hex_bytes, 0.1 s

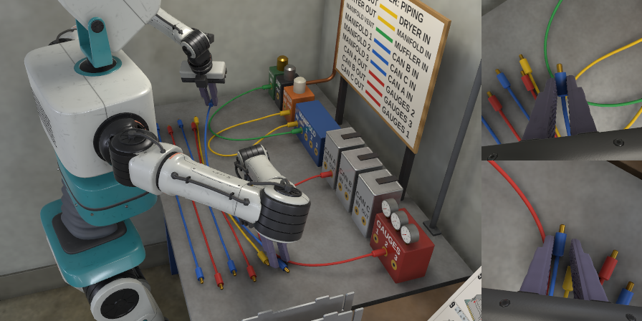R 91 940 836, 25 91 -34, -80 0 -59, 23. L -94 836 1402, 12 92 38, 98 -6 -17, 14. Base. Camera 1815, 0 61 79, 100 0 0

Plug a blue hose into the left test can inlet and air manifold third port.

7F881E81A800800800D1F800800800800800800FFF800800800
